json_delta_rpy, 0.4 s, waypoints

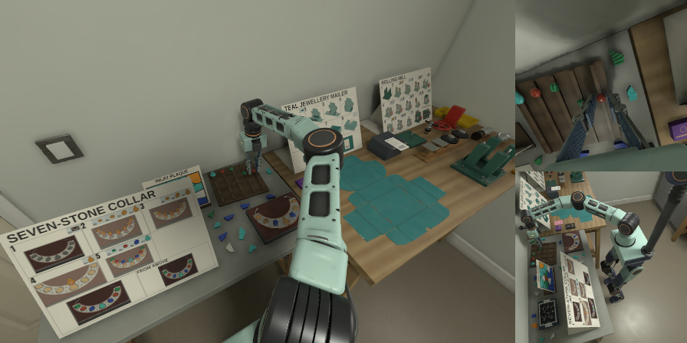R 640 -238 896, 0 0 -100, -11 -99 0, 26. Base. Head -29 43. Camera -7 95 1557, 64 -35 -68, -48 -88 0

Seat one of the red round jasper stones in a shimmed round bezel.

{"arm": {"position": {"x": -0.8, "y": 0.1, "z": -0.1}, "grip": 0.13}, "base": {"forward": -0.1, "left": 0.0, "turn_left": 0.0}}
